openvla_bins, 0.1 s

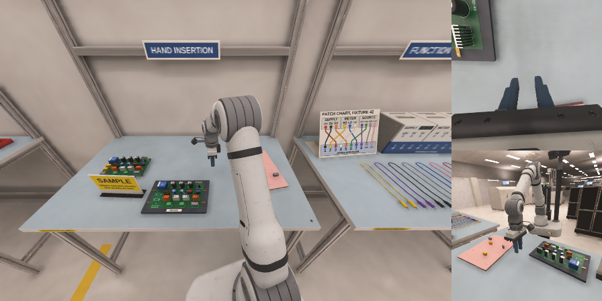R -74 66 847, -1 79 62, -12 -61 78, 25. Base. Head -17 38. Camera 658, 0 -79 -61

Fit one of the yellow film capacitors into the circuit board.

146 123 135 127 127 126 59 128 128 128 128 128
